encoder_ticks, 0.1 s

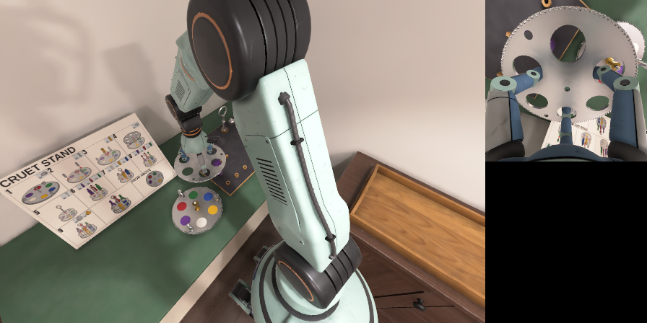R joints 10 18 110 1 43 -104, 432 -81 948, 0 -1 -100, -6 100 -1, 73, tips 0 -44 146, 39 21 146, -39 23 146. Torso joints 261. Base. Camera 23 153 1504, 41 -47 -78, -76 -65 0
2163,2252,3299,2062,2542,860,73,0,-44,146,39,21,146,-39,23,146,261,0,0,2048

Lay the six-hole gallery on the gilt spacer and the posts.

2092,2211,3391,2053,2494,932,58,0,-35,145,29,14,144,-32,19,145,261,0,0,2048
